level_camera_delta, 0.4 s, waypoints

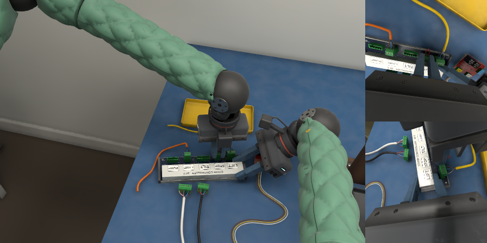R 148 698 459, -72 69 -3, -6 -1 100, 34. L 97 688 497, 0 100 0, 100 0 7, 10. Camera 728, 1 75 66, 100 -1 0

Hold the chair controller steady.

R500501499500500500467 L500498500500500500515
